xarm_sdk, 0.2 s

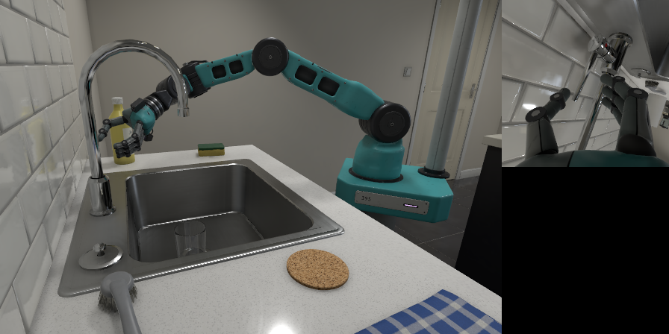R 502 -587 1049, 85 -19 -48, -3 92 -40, 44, tips 0 -29 122, 19 27 123, 0 30 123, -19 30 123. Camera 1015 -18 1226, -88 -36 -32, -39 92 2
arm.set_servo_cartesian([501.9, -586.9, 1049.3, -140.3, 51.0, -145.5])
arm.set_gripper_position(354)
arm.move_thumb(0.0, -29.2, 122.2)
arm.move_index(19.3, 27.2, 123.2)
arm.move_middle(0.0, 29.7, 123.4)
arm.move_ring(-19.3, 29.8, 123.4)

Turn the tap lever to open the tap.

arm.set_servo_cartesian([506.7, -589.0, 1049.4, -138.4, 51.1, -143.2])
arm.set_gripper_position(321)
arm.move_thumb(0.0, -28.2, 122.2)
arm.move_index(19.3, 26.2, 123.3)
arm.move_middle(0.0, 27.7, 123.4)
arm.move_ring(-19.3, 27.8, 123.4)
